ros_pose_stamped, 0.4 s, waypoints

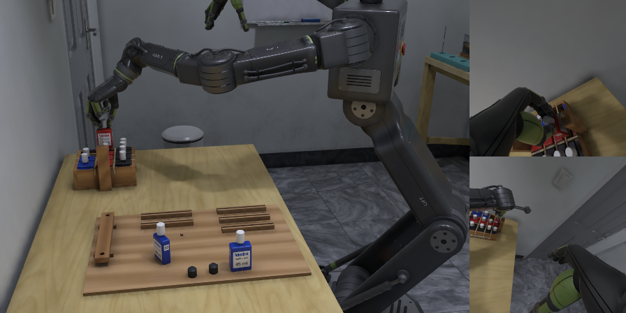R 424 52 386, 0 0 -100, 100 0 0, 96, tips 15 -12 123, 21 106 124, 4 106 125, -13 107 122, -28 104 102. L 685 329 145, 1 2 -100, -78 -62 -2, 8, tips 15 -37 124, 24 -59 125, 6 -60 124, -10 -43 55, -22 -42 50. Base. Camera -165 1526 611, 33 -87 -37, -93 -36 0
right_pose: {position: {x: 0.4239, y: 0.0516, z: 0.3857}, orientation: {x: 0.707, y: 0.707, z: -0.001, w: 0.000}}
right_gripper: {position: 0.0960}
right_thumb: {thumb_x: 0.0150, thumb_y: -0.0120, thumb_z: 0.1231}
right_index: {index_x: 0.0211, index_y: 0.1057, index_z: 0.1242}
right_middle: {middle_x: 0.0040, middle_y: 0.1063, middle_z: 0.1253}
right_ring: {ring_x: -0.0125, ring_y: 0.1067, ring_z: 0.1216}
right_little: {little_x: -0.0281, little_y: 0.1044, little_z: 0.1022}
left_pose: {position: {x: 0.6849, y: 0.3285, z: 0.1448}, orientation: {x: -0.901, y: 0.434, z: 0.000, w: 0.013}}
left_gripper: {position: 0.0075}
left_thumb: {thumb_x: 0.0152, thumb_y: -0.0368, thumb_z: 0.1238}
left_index: {index_x: 0.0239, index_y: -0.0586, index_z: 0.1250}
left_middle: {middle_x: 0.0062, middle_y: -0.0601, middle_z: 0.1244}
left_ring: {ring_x: -0.0098, ring_y: -0.0434, ring_z: 0.0555}
left_little: {little_x: -0.0220, little_y: -0.0416, little_z: 0.0504}
base: {forward: 0.0000, left: 0.0000, turn_left: 0.000}

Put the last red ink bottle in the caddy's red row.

right_pose: {position: {x: 0.4239, y: 0.0517, z: 0.3856}, orientation: {x: 0.707, y: 0.707, z: -0.001, w: 0.000}}
right_thumb: {thumb_x: 0.0149, thumb_y: -0.0120, thumb_z: 0.1231}
left_pose: {position: {x: 0.6857, y: 0.3270, z: 0.1398}, orientation: {x: -0.906, y: 0.423, z: -0.011, w: 0.007}}
left_gripper: {position: 0.0000}
left_thumb: {thumb_x: 0.0161, thumb_y: -0.0466, thumb_z: 0.1207}
left_index: {index_x: 0.0230, index_y: -0.0547, index_z: 0.1237}
left_middle: {middle_x: 0.0059, middle_y: -0.0552, middle_z: 0.1221}
left_ring: {ring_x: -0.0099, ring_y: -0.0436, ring_z: 0.0554}
left_little: {little_x: -0.0214, little_y: -0.0413, little_z: 0.0507}
base: {forward: 0.0001, left: -0.0001, turn_left: 0.000}
